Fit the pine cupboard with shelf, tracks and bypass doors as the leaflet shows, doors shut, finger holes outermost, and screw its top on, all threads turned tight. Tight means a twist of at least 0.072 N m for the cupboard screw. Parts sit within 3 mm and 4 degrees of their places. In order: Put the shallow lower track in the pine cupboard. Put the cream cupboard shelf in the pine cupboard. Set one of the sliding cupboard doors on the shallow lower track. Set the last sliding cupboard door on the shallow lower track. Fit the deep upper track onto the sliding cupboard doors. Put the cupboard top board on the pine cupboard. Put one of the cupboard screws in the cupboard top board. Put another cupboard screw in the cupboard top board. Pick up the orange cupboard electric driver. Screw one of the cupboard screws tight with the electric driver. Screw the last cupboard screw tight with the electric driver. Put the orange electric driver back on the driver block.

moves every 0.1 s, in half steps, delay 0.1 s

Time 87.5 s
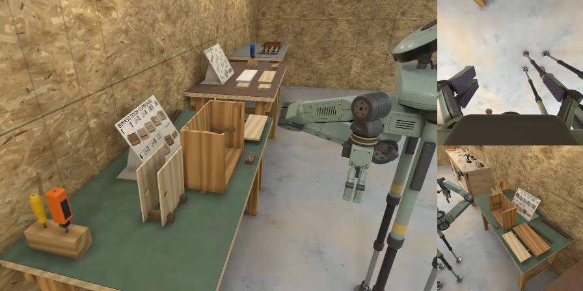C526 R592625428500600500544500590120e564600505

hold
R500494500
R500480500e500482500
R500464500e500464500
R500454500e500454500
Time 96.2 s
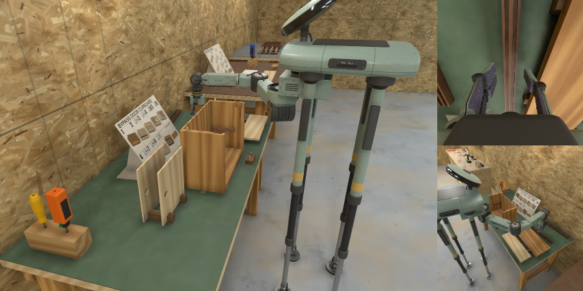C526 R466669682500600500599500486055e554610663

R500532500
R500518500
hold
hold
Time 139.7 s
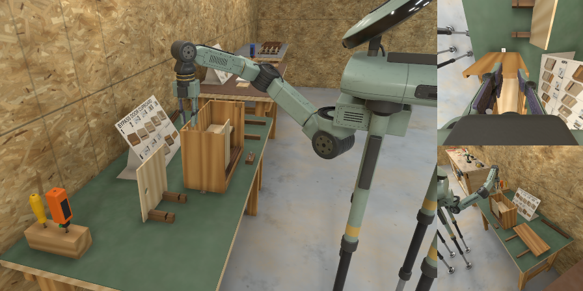C526 R466601506500600500404500528030e541573544

R400492423e424508380
R403510426502500504500e432516374
R413532435503500506500
R439556457
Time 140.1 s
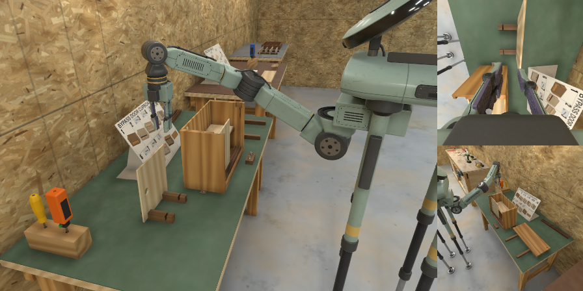C526 R445600489499600500404499528030e523575517

R467572477
R486562495
R496542499
R500520500
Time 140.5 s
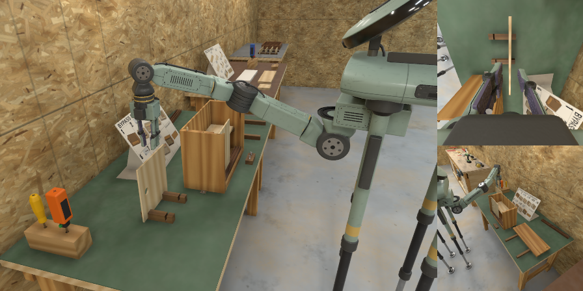C526 R436613483498600501404497528030e518582511

hold
hold
R499518501499502501500
R499536501e502510524
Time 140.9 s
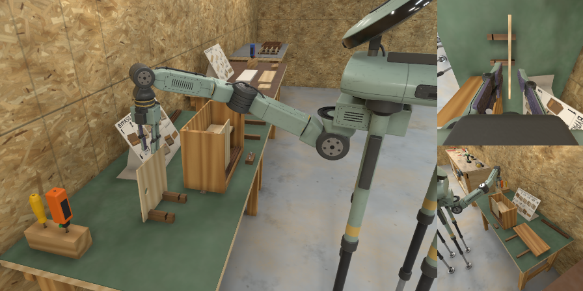C526 R436615483497600502404497528030e518583513

R500550503e502516527
R500556500e501522525
R500550500e499522521
R500536500e500514514
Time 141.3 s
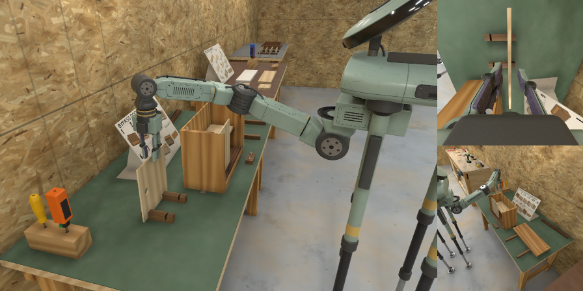C526 R436625483496600501404496528030e518586518

R500520500
hold
hold
R500498500497500500470
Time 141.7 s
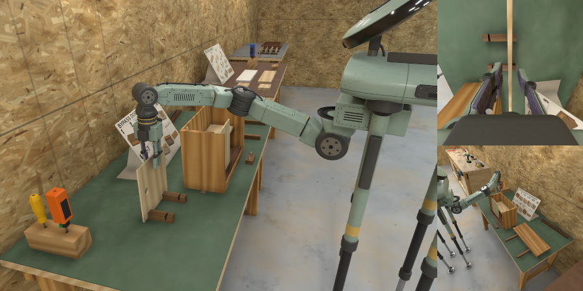C526 R436630483496600501404496528030e518588520

hold
R500500500500500500500
hold
hold
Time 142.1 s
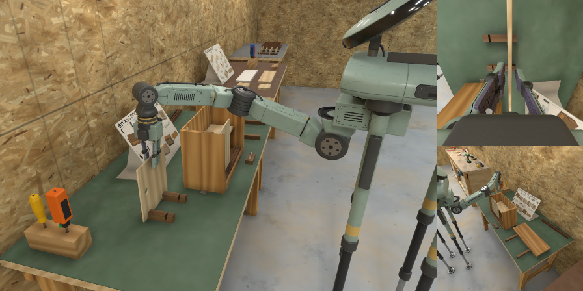C526 R436630483496600500404497529016e518588520

hold
hold
hold
hold
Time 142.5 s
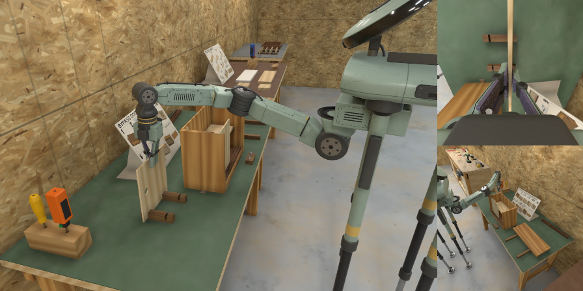C526 R436630483496600500404497528006e518588520

hold
R500482500
R501460501
R510434498500504500500
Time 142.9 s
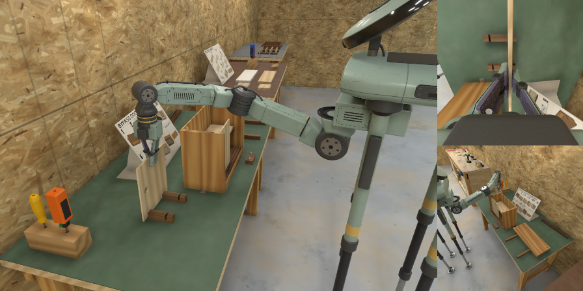C526 R436629483497600500404497528005e518588520

R522424494499512499500
R552446485498534496500e522464518
R578480477498558493500e533470547
R581496477498576496500e537476554
